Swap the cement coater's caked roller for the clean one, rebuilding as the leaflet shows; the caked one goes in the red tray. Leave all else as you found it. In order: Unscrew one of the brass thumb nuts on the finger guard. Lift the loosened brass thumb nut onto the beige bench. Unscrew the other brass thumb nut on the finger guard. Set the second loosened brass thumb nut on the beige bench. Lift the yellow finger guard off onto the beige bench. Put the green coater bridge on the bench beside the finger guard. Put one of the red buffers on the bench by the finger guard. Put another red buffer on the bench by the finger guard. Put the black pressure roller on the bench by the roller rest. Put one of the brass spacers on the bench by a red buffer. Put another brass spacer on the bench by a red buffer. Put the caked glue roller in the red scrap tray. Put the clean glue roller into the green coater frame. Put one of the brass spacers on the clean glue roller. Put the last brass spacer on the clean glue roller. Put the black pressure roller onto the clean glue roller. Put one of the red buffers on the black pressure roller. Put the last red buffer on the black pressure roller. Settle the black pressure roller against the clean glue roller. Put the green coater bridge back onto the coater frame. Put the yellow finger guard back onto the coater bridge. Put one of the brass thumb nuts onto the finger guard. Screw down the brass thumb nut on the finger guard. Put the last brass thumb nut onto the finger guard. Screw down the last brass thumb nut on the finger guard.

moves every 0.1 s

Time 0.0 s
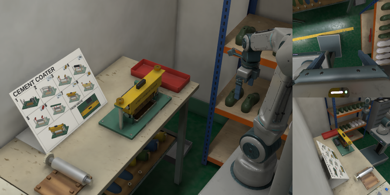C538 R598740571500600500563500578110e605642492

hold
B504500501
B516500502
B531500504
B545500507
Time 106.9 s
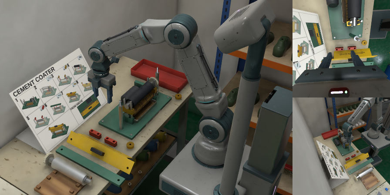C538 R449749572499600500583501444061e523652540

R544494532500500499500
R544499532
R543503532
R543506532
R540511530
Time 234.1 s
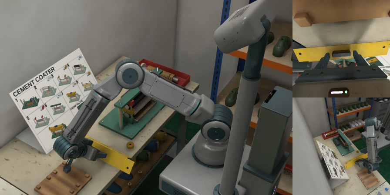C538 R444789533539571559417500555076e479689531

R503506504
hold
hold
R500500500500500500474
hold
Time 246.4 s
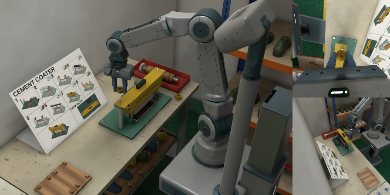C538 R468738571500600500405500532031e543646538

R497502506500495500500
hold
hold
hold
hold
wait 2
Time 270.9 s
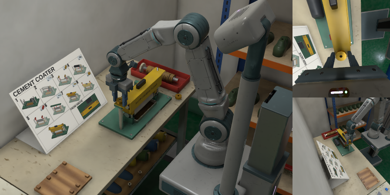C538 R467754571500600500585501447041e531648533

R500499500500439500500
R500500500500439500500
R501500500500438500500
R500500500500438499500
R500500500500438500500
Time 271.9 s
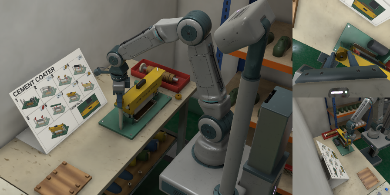C538 R467754571500600500489500599041e534648539

R500500500500439500500
R500500500500438500500
R500500501500438500500
R500500500500438500500
R500500500500439500500
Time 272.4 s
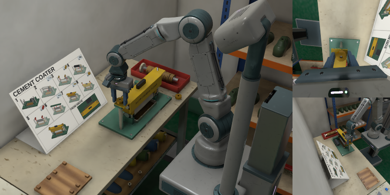C538 R467754571500600500406500533041e536648542

R501500500500439500500
R501500500500438500500
R500500500500442500500
R500499500500463500500
R500499500500487500484
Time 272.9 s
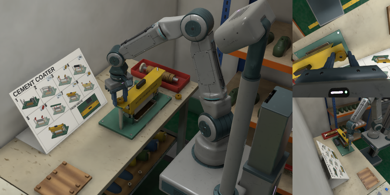C538 R467754571500600500420500440041e538649546

R500500500500504500500
R499500500500515501500
R499500500500534501500
R499501500500551500500
R500501500500558501500
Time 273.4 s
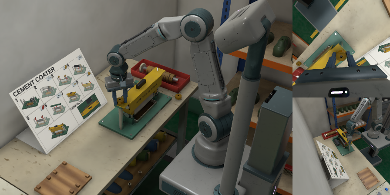C538 R467754571500600500402500479033e537649544

R500501500500560501500
R500501500500560500500
R500501500500560500500
R500501500500560500500
R500501500501561500500
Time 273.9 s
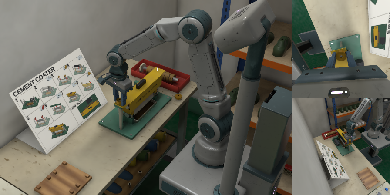C538 R467754572500600500436500577033e535648540

R500501500501560500500
R500501499501560500500
R500501499501560500500
R500501499501560500500
R500501499501560500500
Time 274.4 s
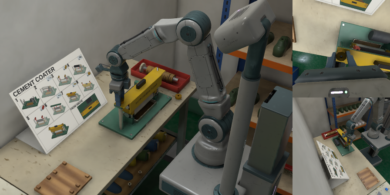C538 R467754572500600500539500592033e533648537

R500501499500560500500
R500501499500560500500
R500501499500560500500
R500501499500560500500
R500501499500559500500
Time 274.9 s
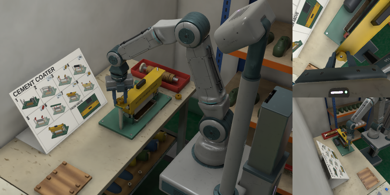C538 R467754572499600500600501507033e532648534

R500501499500551500500
R500501499500541500500
R500501499500528500500
R500501499500519500500
R500501499500515500500
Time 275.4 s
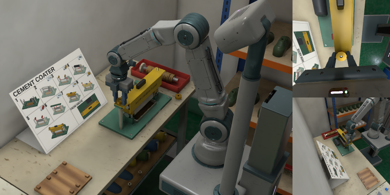C538 R467754572499600500583501444033e531648532

R500501499500513500500
R500501499500508500500
hold
hold
R500501499500504500500
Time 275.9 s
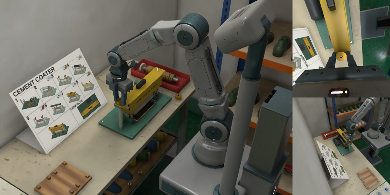C538 R467754572499600500575501434033e531648532

R500501499500508500500
R500501499500510500500
R499501499500510500500
R499501499500507500500
hold
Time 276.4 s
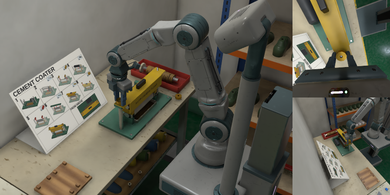C538 R467754572500600501565501424033e530648532

hold
R500500499500501500513
hold
R500499499500500500500
R500497500
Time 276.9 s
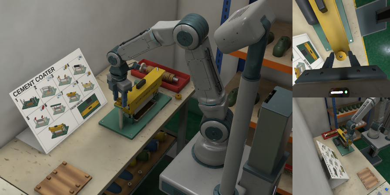C538 R467754571500600500564501424046e531648532

R500487500
R501477501500499500500
R505474504500496500500
R510478510500492499500
R520485518500485499500
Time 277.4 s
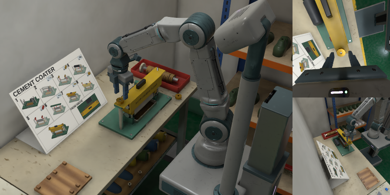C538 R469745572500600500568501426046e536646530

R529492526500477500500
R536499532500472500500
R539504534500470500500
R540506535500469499500
R540506535500469499500
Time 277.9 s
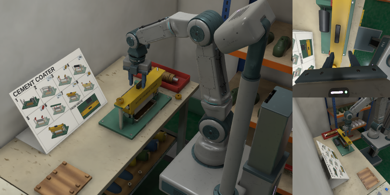C538 R488744589500600500595500469046e543645532

R540506536500469500500
R540506536500468500500
R540506535500468500500
R539507535500469499500
R540508536500469499500
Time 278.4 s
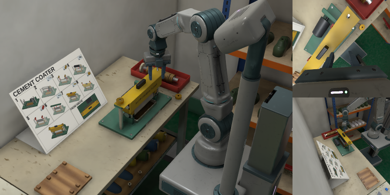C538 R508747605500600500598500519046e545645538

R539510535501469500500
R538514534501469500500
R538518533500470500500
R535524532500472500500
R531530528501476500500
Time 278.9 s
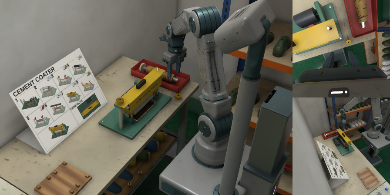C538 R529754623500600500573500568046e545649551

R521536519501483500500
R513541511501489500500
R505545505
R501544502
R500535500500500500500
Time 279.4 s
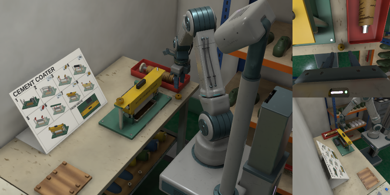C538 R537777630500600501556499583046e543657567

R500524500
R500512499
hold
hold
hold
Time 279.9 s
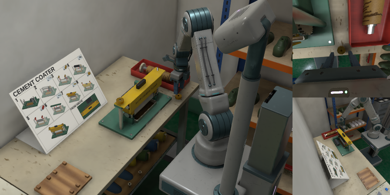C538 R537784630500600501556499583046e542659571

hold
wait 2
R500508500
R500516501
R500522501
R500522501
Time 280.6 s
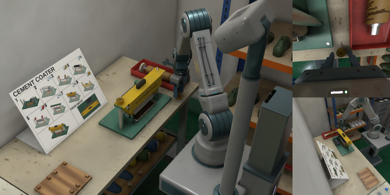C538 R537791630500600501556500583046e541662574

R500518500
R500512500
R500506500
hold
hold
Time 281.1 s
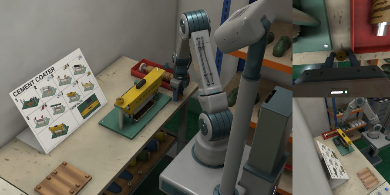C538 R537795630500600501556499583046e540665578

R500500500500500500479
hold
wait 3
R500500499500500500493
hold
hold
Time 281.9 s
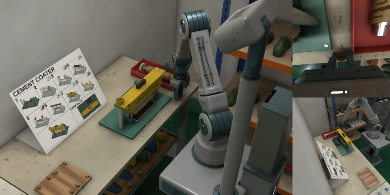C538 R537795630500600501556499583031e541665578

hold
R500488500
R500475500
R501465500
R500460500500499500500
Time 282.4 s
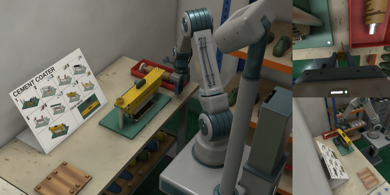C538 R537784630500600501556499583031e542661572

R497453501500496500500
R493448501500491499500
R487448502500482499500
R481452502499474500500
R478458502499470500500
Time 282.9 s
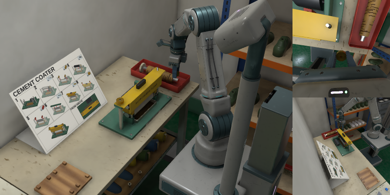C538 R531758631500600500528500596031e545652559

R476464502500468500500
R475470502500467500500
R476473503500467500500
R476476503500468500500
R477477503500469500500
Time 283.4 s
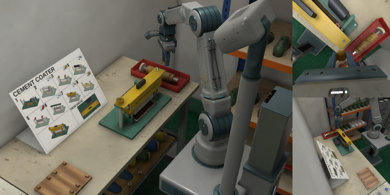C538 R518743633500600501470500595031e546651556

R478480502501471500500
R481484502500474500500
R486492501500480500500
R491499502500487500500
R495501501
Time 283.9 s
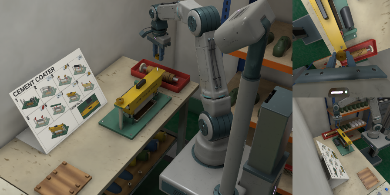C538 R511738634500600501438500578031e545651557

hold
R500500500
R500500500500500500500
hold
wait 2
R500509500
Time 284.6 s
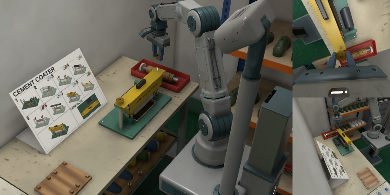C538 R510739634500600501437500578031e545652557

R500519500500499501500
R500525500
R501524500
R500519499
R500513500
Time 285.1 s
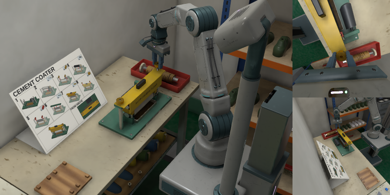C538 R510750634500600501436499577031e543653560

R500510500
R501510500
hold
hold
R501501501500500500500
hold
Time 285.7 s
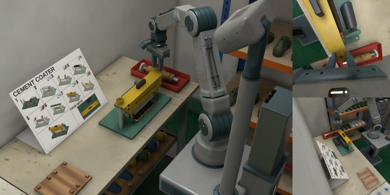C538 R510753633500600500436499577031e543654562

hold
R501501501500523500500
R501501501500547500500
R501501500499557500500
R501501500499558500500
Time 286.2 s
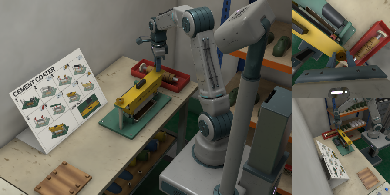C538 R510753634500600501494499600031e540654561

R501501500499558500500
R501501500499558500500
R501501500499558500500
R501501500499558500500
R501502499499558501500
